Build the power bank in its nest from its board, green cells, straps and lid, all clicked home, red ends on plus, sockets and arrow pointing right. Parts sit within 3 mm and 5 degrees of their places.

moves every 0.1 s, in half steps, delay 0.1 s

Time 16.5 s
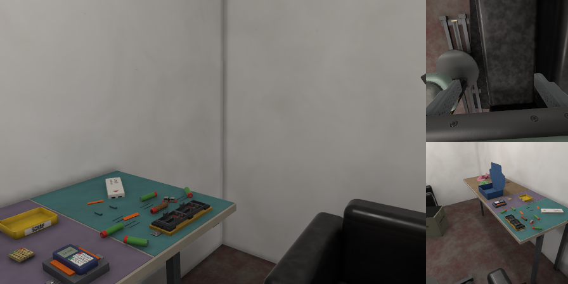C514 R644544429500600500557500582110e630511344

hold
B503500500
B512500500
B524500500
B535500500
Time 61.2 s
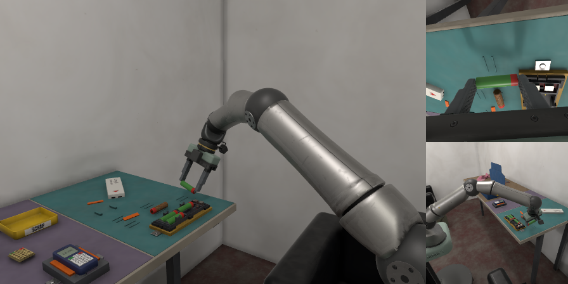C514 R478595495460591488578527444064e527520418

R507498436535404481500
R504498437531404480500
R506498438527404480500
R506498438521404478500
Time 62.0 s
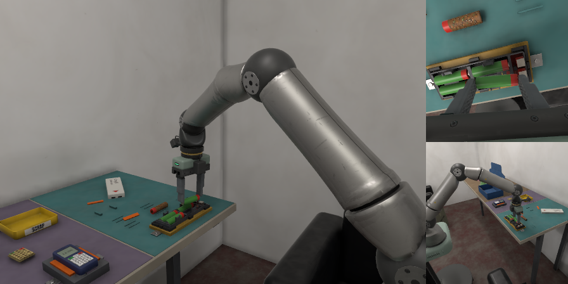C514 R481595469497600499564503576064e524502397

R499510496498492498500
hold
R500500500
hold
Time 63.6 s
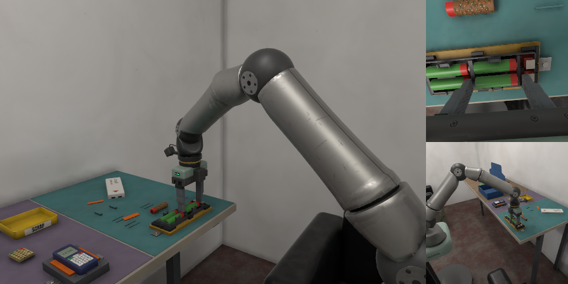C514 R481600467500600501557500582074e523503396

R498490500
R502484502
R514488522
R526496541
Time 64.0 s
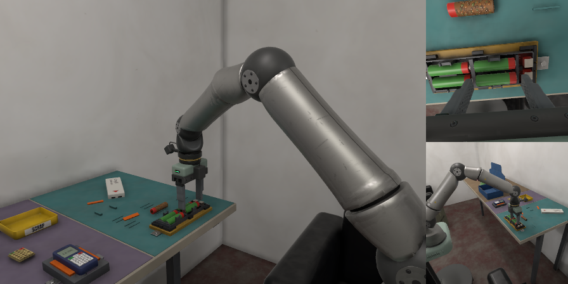C514 R481598468500600501557499582072e523502396

R526504541
R520508529
R509512516
R503516505
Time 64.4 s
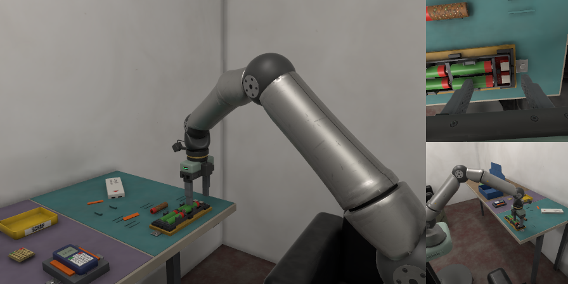C514 R486599476500600501557500582072e525505401

R502520500
R502526500
hold
R502514498
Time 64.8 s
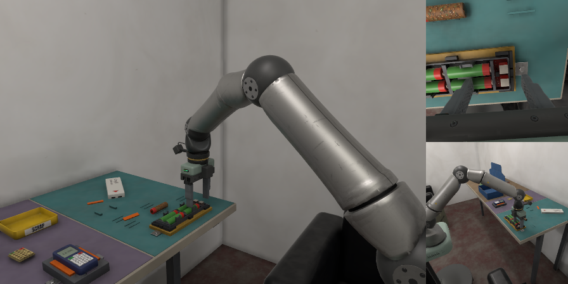C514 R486600476499600500557501582072e524506402

R502502498
R502492500
R502490500
hold
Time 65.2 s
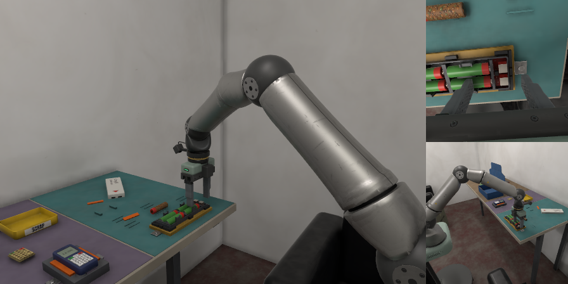C514 R486599476499600500557500582072e525506402

hold
hold
R492490500502492500488e495498493
R479482503506480501500e494496490
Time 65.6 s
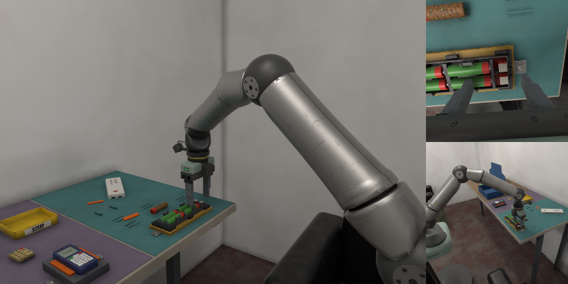C514 R486599476500600501556499583071e525505402

R453488508513458505500e494498492
R427500514523434505500
R406504517532418503500
R396504517537410500500
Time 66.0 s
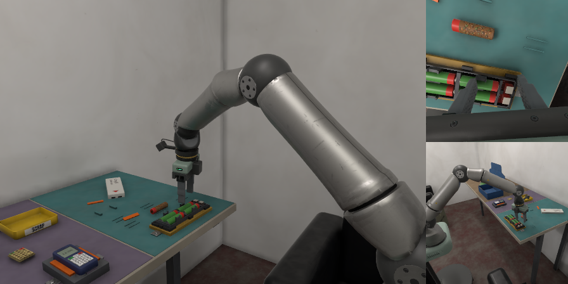C514 R474597478494599513520488597060e523505400

R393504519540408495500
R391502518543410489500
R391502518547412484500
R391502518550412481500
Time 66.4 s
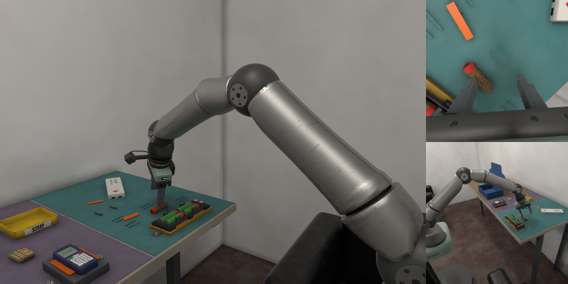C514 R453598482484593532461464585060e517510399

R393502519553416475500
R393502519556420470500
R391500518558424464500
R393500519558428462500
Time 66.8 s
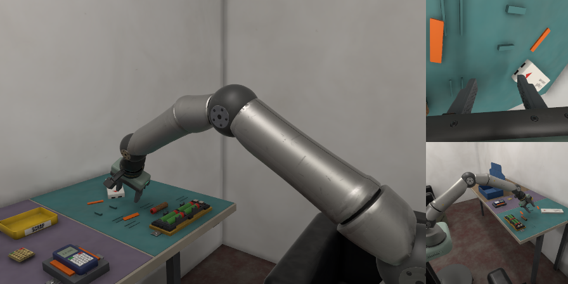C514 R429598485473581553415455525060e508519398

R398500515558434460500
R407500513556442460500
R428498510544458469500
R455498506529476480500
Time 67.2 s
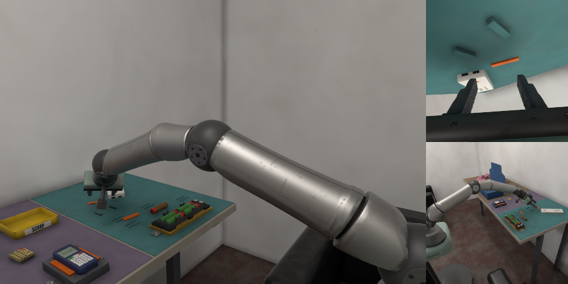C514 R407598489464564568408486464060e497536396

R481498504516490491500
hold
R500500502500500500500
hold
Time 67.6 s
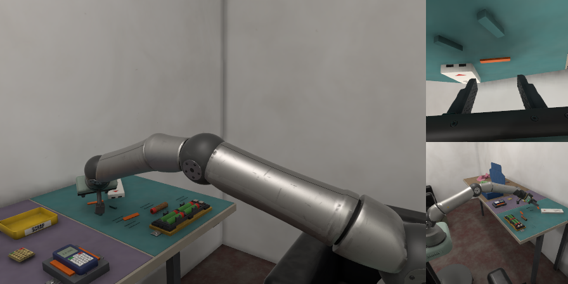C514 R401598489462557573412500453060e494542396

hold
R495524513
R490542524
R494538519502498500500
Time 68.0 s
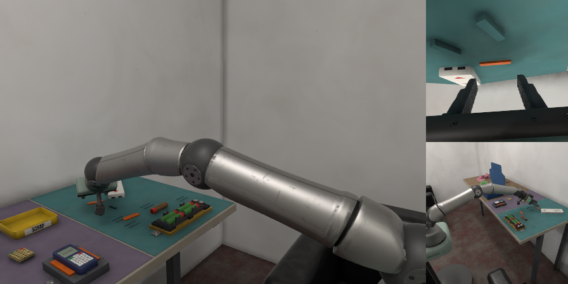C514 R400601491462558572411500453060e494545397

R499518504502498502500
R498510498
R500510502
hold
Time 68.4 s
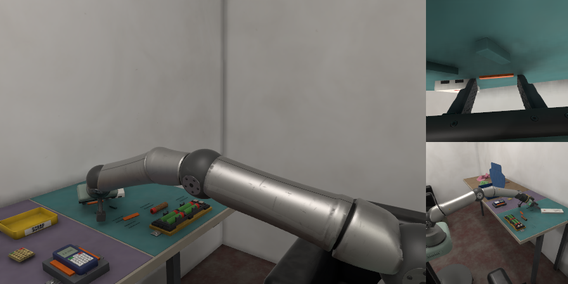C514 R399606493461557572412500453060e494551399

hold
R500500500500500500460
R500500500500500500460
R500502500500500500460
R500500500500500500490
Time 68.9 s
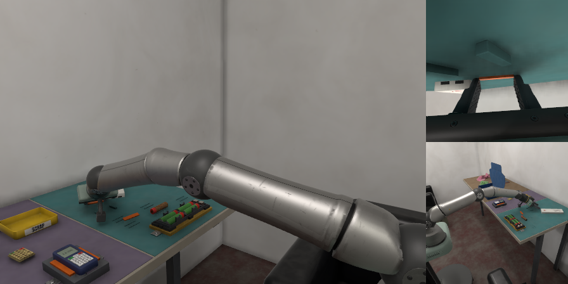C514 R399606493461557572412500453049e494551399

R502498500500502500490
R509478496498504500490
R522458486494510499500
R554458469488524497500
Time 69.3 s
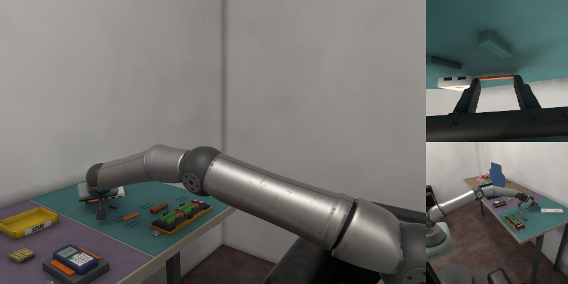C514 R401603492463558573411500455049e494549399

R585474454486536497500e504408439
R606484442486546497500e503414427
R617494437487554495500
R620498433491556494500
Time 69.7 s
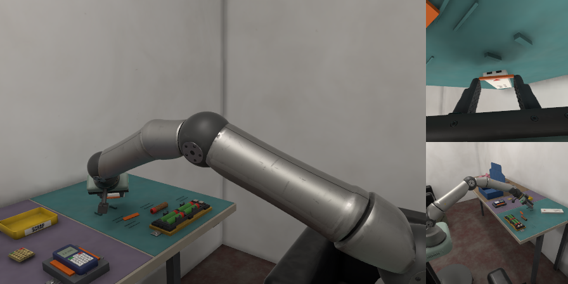C514 R420597482485565574402497482049e495530387

R620500433497558495500
R622498434501558494500
R620496433506556493500
R616496434512554494500e496484436
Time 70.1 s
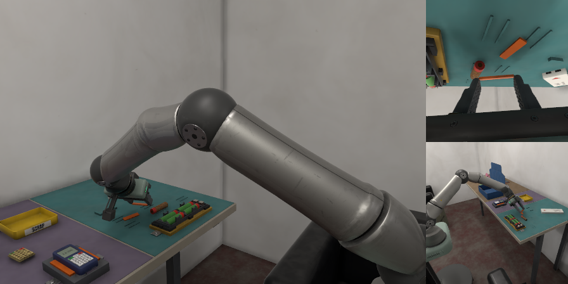C514 R447597467518566573403500524049e496519372

R607494438513550495500e495492439
R581496453513538495500e497498458
R552498471510524494500e497502477
R525498487505512497500e496502489
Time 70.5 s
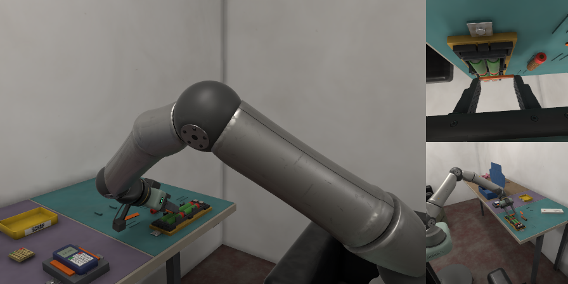C514 R467596456543559569415499553049e496516360

hold
hold
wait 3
R500506500498500500500
R500510500
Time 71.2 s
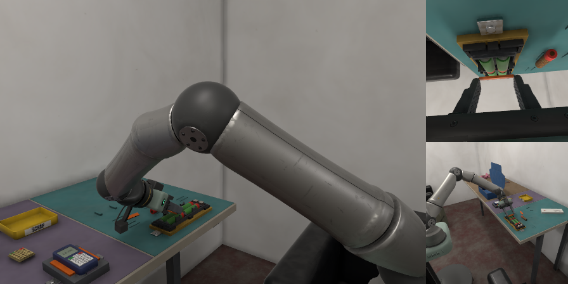C514 R469595455546557568417499556049e496516358

R500510500
R498510500
R500510500
R500512500
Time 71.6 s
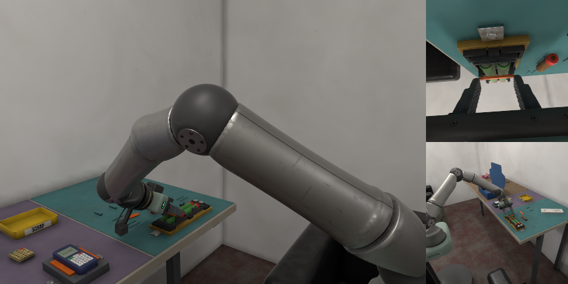C514 R469598455546558568417500556049e495517359

R500518500
R500524500
R500524500
R500522500
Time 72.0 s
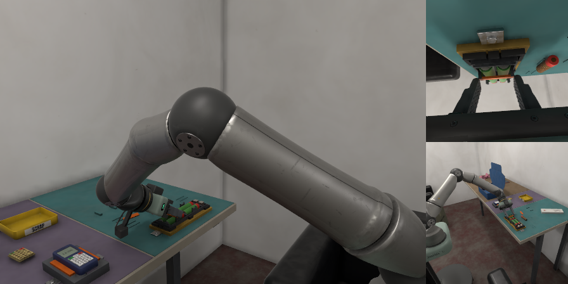C514 R469598455546557568417499556049e495518359

R500512500
R500504500
R500502500
hold
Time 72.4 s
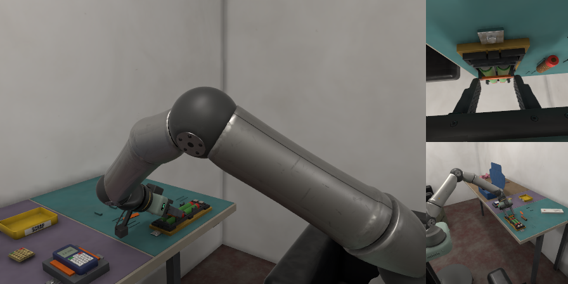C514 R469598455546557568417500556049e495518359

hold
R500502500498500500510
R500502500498500500509
hold
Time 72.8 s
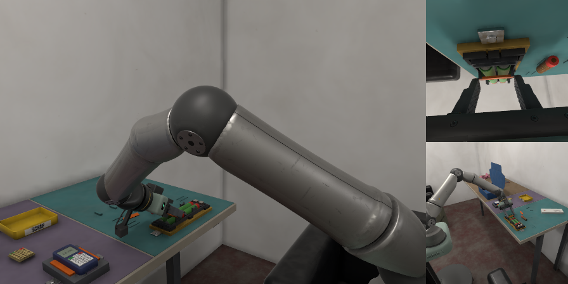C514 R469598455546558567417500556059e495517359

hold
R498492502497500503500
R491478502494500507500
R480480508484502515500
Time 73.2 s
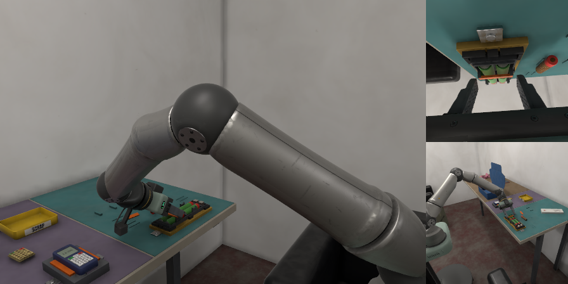C514 R469597455545560566417500556058e496517360

R461498516469504526500
R446510522459506536500
R435514522451508542500
R431514523447508545500
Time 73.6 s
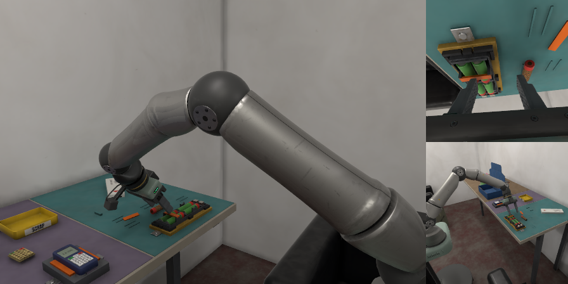C514 R459597458532582547420497560058e501513372

R429514523445508545500
R428512520445508543500
R432510519447510541500
R445506518455508535500
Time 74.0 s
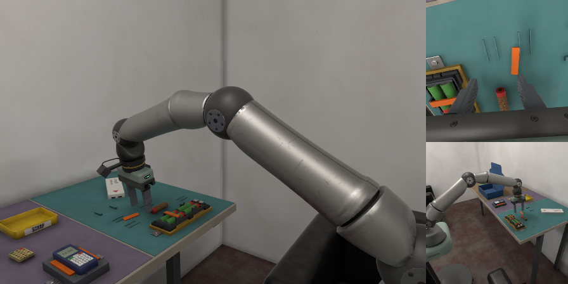C514 R443599463504600508425498566058e506520396

R462504514467504525500
R476502505482502514500
R491502502492502506500
hold
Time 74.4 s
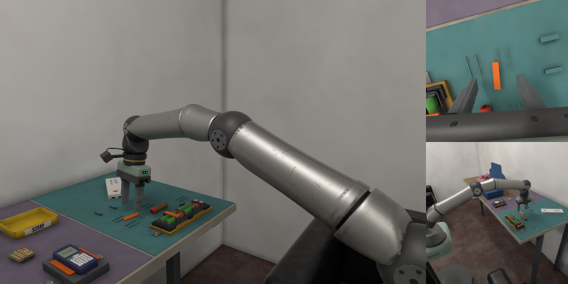C514 R436599465489599489427500569058e508533410

hold
hold
hold
R500500500500508498500
R500498500501520496500
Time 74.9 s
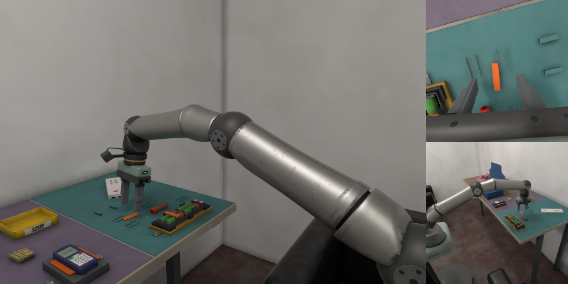C514 R436600465488598487428500569058e508534411

R498498500499542496500
R498500500499566494500
R498500500500582492500
R500500500500592492500
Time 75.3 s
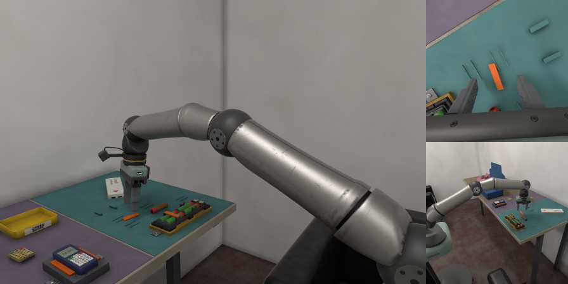C514 R436599465488599490447502585058e508531408

R500500502501596494500e483486467
R498498502503596497500
R498498502502592498500
R500500502500584500500
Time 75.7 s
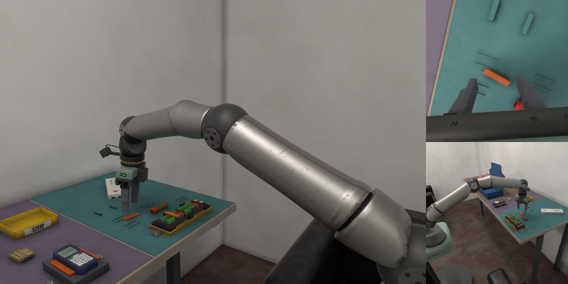C514 R435599465489599500524503597058e505528402

R498500500500564500500
R500500500502540500500
R500502502502518500500
R500500500
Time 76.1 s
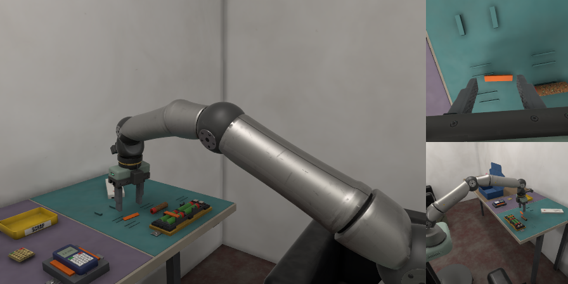C514 R435599466491599506568502574058e503527398

hold
hold
R508522492489500487500
R518542486481500477500
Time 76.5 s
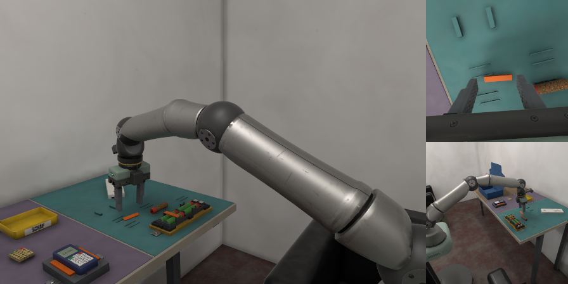C514 R435599466491599506569502572058e502527397

R512540491488498483500
R505518497
R500508498498500498500
R500510500
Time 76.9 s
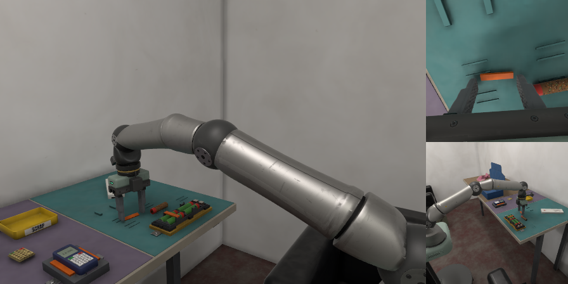C514 R437606463502600498569500573058e500536402

hold
hold
hold
R500500500500500502460
R500500500500500500460
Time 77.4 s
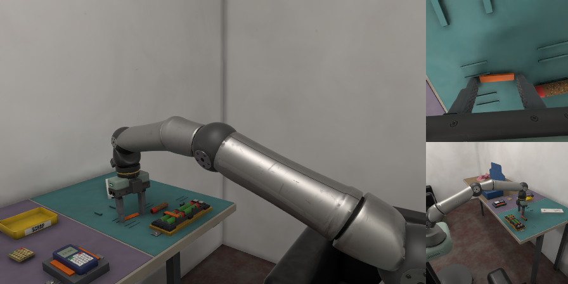C514 R438607463503600497569500573058e500538402

R500498502500500500460
R500500500500500500490
R504490501500504500490
R508470500500510502490
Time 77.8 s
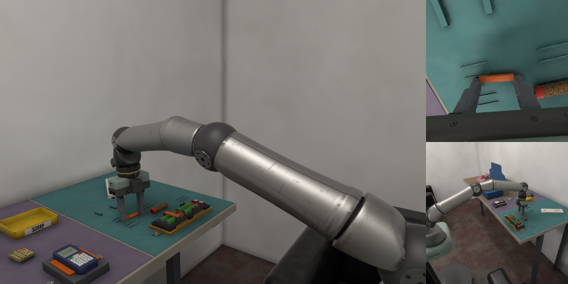C514 R437607464502600497569501573049e500538402

R526460502495524503500
R549462503491546504500
R566474507487568505500
R581486506481582504500e536440496
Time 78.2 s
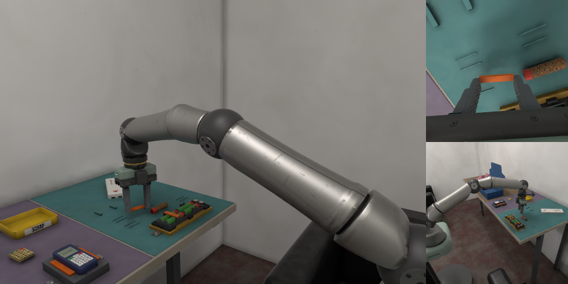C514 R443600464499600493582504557049e504529401

R587494508477586503500e535450500
R587496506475586500500
R585496507474584496500
R582496509473580494500
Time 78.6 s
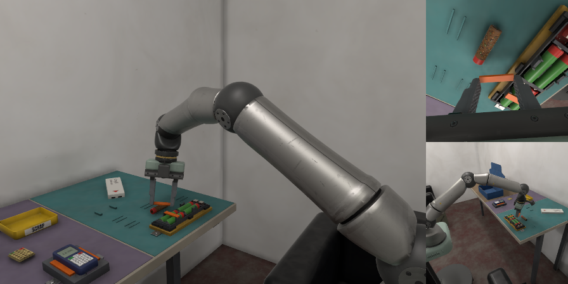C514 R462598465488597481599511494049e512517401

R567496505475564494500
R545496502482542496500
R522498501491522496500
hold
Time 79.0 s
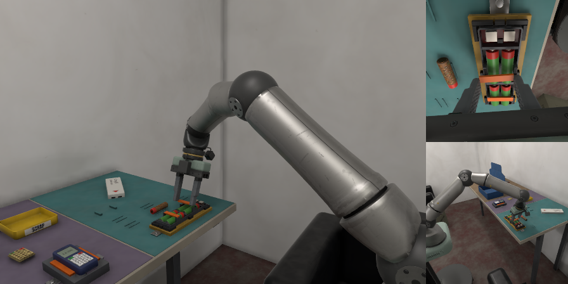C514 R476597467480594472584502446049e518513403

hold
R500500500
hold
R500502500
R500506502502502500500
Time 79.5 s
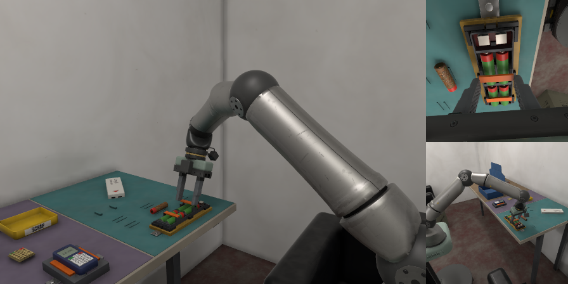C514 R478597467480594471583500444049e518513404

R500510502
R500510500
R500510500
R500510500
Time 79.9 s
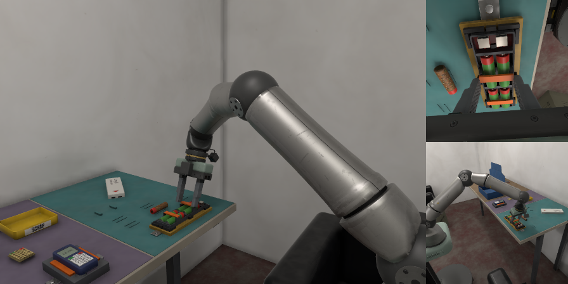C514 R477598467480594472582500443049e518513404

R500514500
R500520500
R500524500500500500500
hold
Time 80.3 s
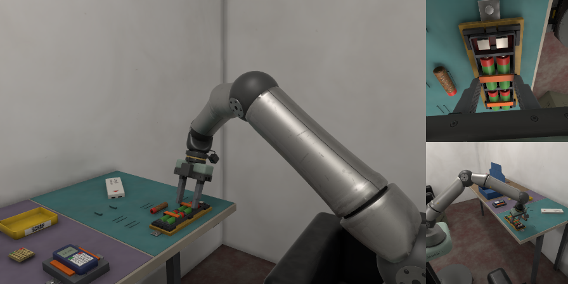C514 R477599467480594472582501443049e518513404

R500518500
R500508500
R500502500
hold
hold
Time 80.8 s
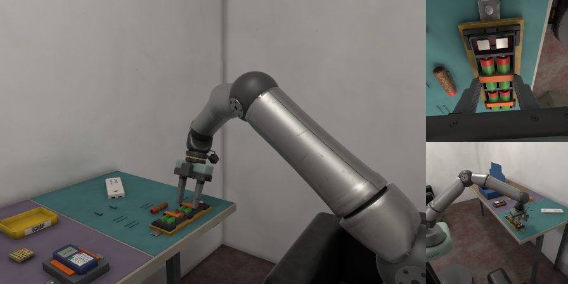C514 R477599467480594472582501443049e518513404

R500502500500500500510
R500502500500500500509
hold
hold
R500494500
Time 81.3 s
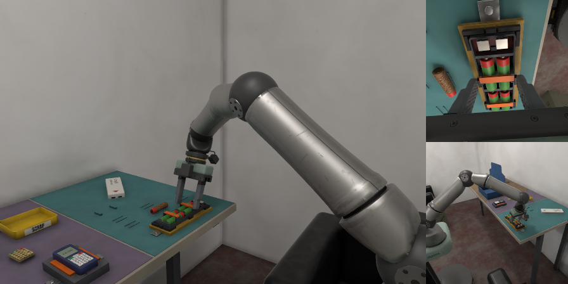C514 R478600467480594472582500443058e518513404

R500484500
R510482494
R525492481
R533502475
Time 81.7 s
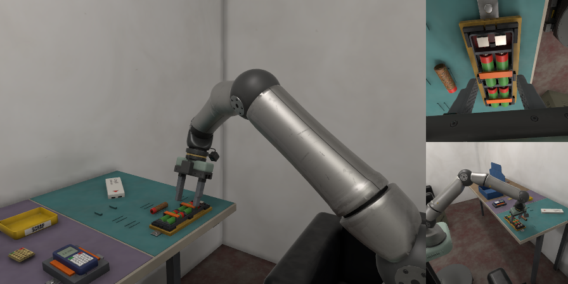C514 R478597467480594472582501443058e519511403

R528504478e504480481
R517508488
R507510495
R502516498
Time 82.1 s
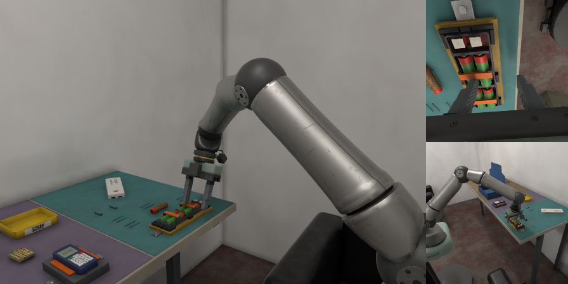C514 R484598462480594472582501443058e520507399

R500524500
R500528500
R500528498
R500518498
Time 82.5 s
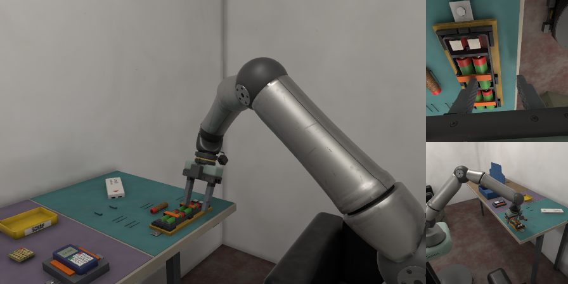C514 R484599462478594473582503443058e521507400

R500498498
R500490498
R500490500
hold
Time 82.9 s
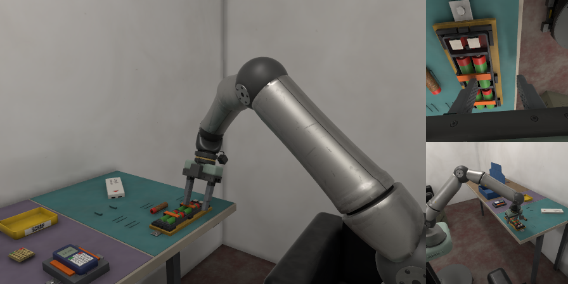C514 R484598462479594472582501443058e521507399

hold
hold
R493484505504498501512
R481472510512494503500
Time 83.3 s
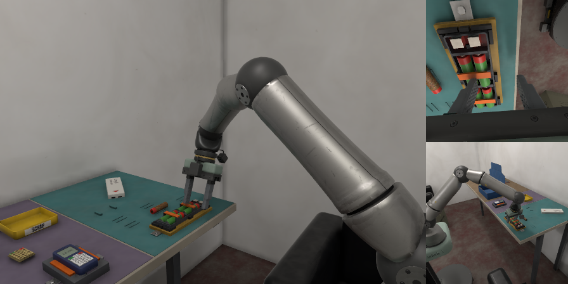C514 R484597462480594472582501443058e521507399

R455480525523486505500
R431496542537478509500
R412508554548472507500
R400508559554466506500
